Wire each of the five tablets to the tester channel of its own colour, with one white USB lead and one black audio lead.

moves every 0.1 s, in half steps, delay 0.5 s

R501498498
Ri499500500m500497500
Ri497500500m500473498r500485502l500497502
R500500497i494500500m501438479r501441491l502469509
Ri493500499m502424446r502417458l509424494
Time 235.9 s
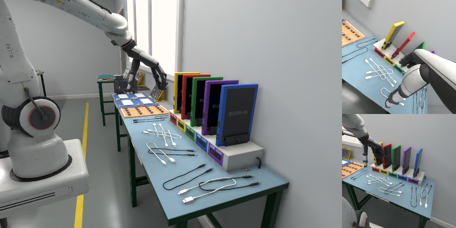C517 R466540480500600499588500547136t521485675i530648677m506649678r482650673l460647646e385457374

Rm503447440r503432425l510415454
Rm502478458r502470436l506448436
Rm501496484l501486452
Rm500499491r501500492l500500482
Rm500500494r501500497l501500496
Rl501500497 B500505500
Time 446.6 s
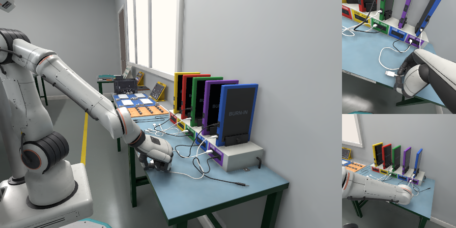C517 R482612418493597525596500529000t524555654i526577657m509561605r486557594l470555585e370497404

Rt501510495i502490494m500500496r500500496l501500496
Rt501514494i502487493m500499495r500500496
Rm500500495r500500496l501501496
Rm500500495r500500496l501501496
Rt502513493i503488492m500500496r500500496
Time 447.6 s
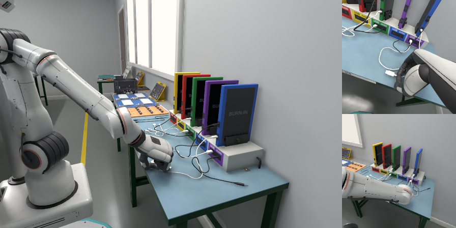C517 R482612418493597525596499529000t525557655i527574658m509561597r486557587l470556578e370497404

R497498505504494491500t499492500i497510500r499501505l500500504
R496500509504496491500t500496501i498506501m500500502r500500503l500500503
R497502508503496492500i499501500r500500502l500499502
Rr500500502
Rr500500501
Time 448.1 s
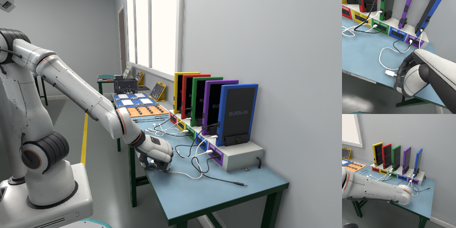C517 R482612418495597525595497530000t525553654i527579656m509562603r486557589l470556581e369497404

hold
hold
R500502503500494500500
R500502507500480500500
R501504508500478500500
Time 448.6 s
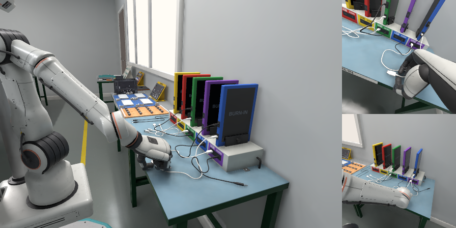C517 R481612420499596527594491533002t524549655i525584657m509562605r486557594l469555585e368497405

hold
Rt500505500i501495500
Rt500505500
Ri501495500
Rt500503500i500495500
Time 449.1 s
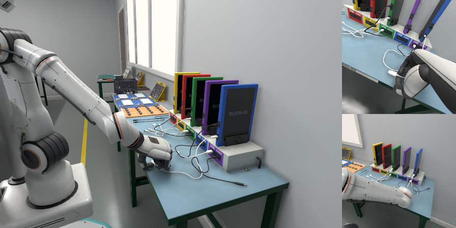C517 R481612421497596527590491542003t524549655i525584657m509562605r486557594l469555585e373497404

Rt500503500i500495500
Rt500503500i500495500
Rt500504500
R500504500t500501499i501497498
Rt500504498i501495497m500500498r500500498l501500498
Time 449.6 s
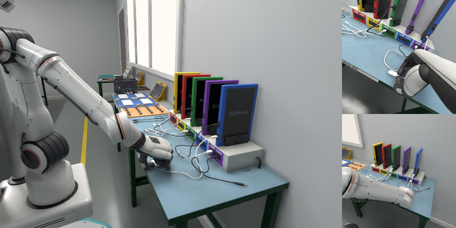C517 R481612421496596527590492543000t525553654i526578657m509562605r486557594l469555585e373497404

Rm500500496r500500496l501501497
Rl501501497
Rm500500497r500501497l500501497
hold
hold
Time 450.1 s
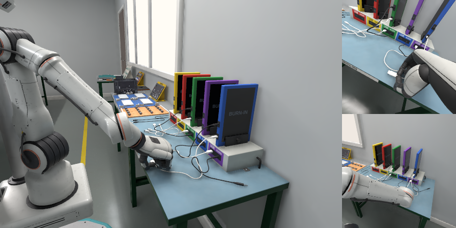C517 R481612421496596527590491543000t525554654i527575657m509561604r486557593l470555584e373497404

hold
R504502498 B499502500
R509502494 B497505500
R513502492 B496507500
R517502490 B495508500
R521502488 B494510500
R523502485 B493511500
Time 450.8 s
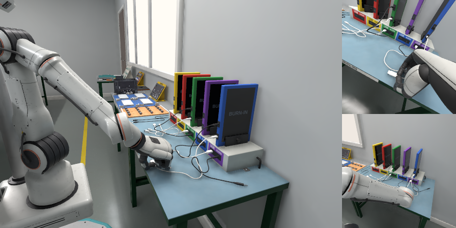C517 R481612421496596527590491543000t525555654i526575657m509562600r486558589l469557580e373497404

R524502483 B493513500
R524502483 B493513500
R526502484 B493513500
R526502484 B493513500
R525502486 B493512500
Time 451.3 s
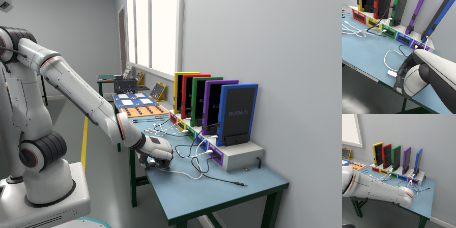C517 R481612421496596527590492543000t525555654i526575657m509562600r486558589l469557580e374496406

R522502486 B493511500
R519502487 B494510500
R515502489 B495508500
R510502492 B497506500
R506502495 B498504500
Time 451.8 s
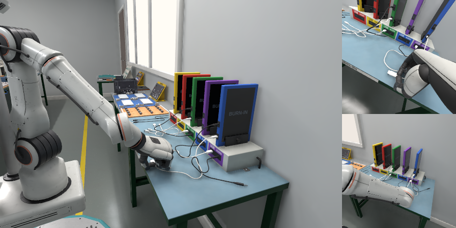C517 R481612421496596527590492543000t525555654i526575657m509562600r486558589l469557580e375496408

R504502498
hold
hold
R500486500500504500500
R500472500500508500500m500500499r500500499
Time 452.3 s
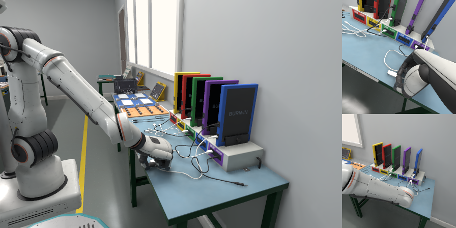C517 R481612421496596527590491543000t525555654i526575657m509562600r486558589l469557580e375496409

R502462504499518502500
R506462509499526504500
R511464515501532506500
R517470522501536506500
R520478527502536504500
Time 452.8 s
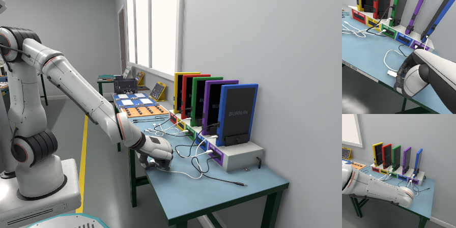C517 R481611421497596527591492541000t525555654i526575657m509562600r486558589l469557580e372496410

R522484528500534503500r500500501
R522490528500530503500i501496498
R520492527502528501500
R519496525503526502500t501505498i501495498r500500499
R517496524503524502500i501494497m500501499r500501498l501500499
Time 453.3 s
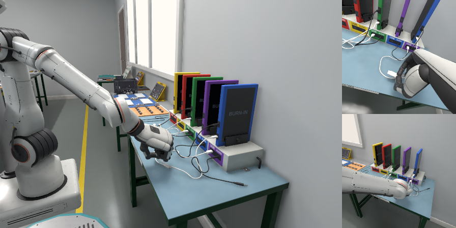C517 R485602425500596528599496515000t525555654i527574657m509562599r486558588l469557580e362496412

R518498523503524502500t501507497m500501498
R518498523502524501500i501493496r499501498l501500498
R517500524503524502500
R517500524503526502500t501509496i502492495m500500498r500500498
R518500523502526504500
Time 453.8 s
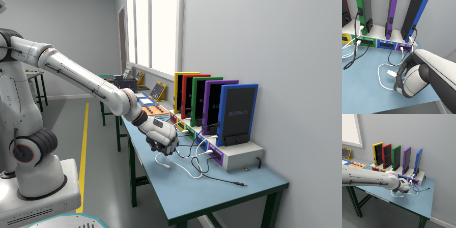C517 R491600432504596529599499488000t525555654i527574657m509562599r486558588l469557580e361496411

R520500527502530504500t501510496i501491495l500501499
R525500530503534502500t501510495i501490494m500500499r499501498l500501499
R527500531503534502500
R529500532506536502500t502512494i503489493m500500498l501500499
R527502534506536502500
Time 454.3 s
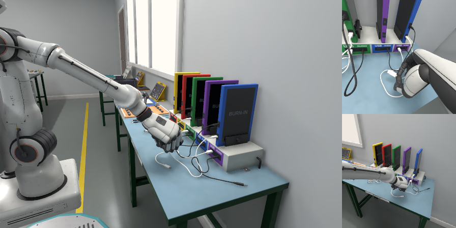C517 R496600438509595529594502465000t525555655i527574657m510563596r486558586l470557578e366496410

R527504534505536503500t502513493i501487492m500500498r500501498l501501498
R529504532503536502500
R530506531504536501500t502514493m500501498r500501498
R531508529506536502500t503515492i501486492l500500499
R532510527506536502500
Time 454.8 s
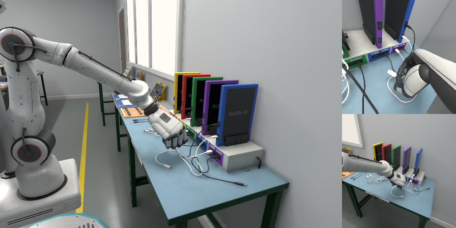C517 R503600446516594529578506437000t525555655i530573657m510563594r485559584l469558576e377496414

R530512524504534501500t504516492i502485491m500500499r500501499l500500499
R528514520506530499500t503517491i500485490r500501498
R527514514504522498500
R522512511503512500500i503484490m500501498l500501499
R513506506
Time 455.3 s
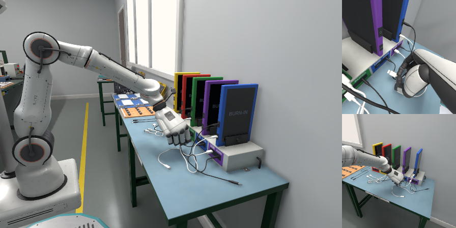C517 R512602455524594526551511415000t523556655i529573657m510564591r486560582l469559574e392500423

hold
Ri502485490
Rt504512494i502489493r499501499l501500499
Rt503509496i501492496m500500499
hold
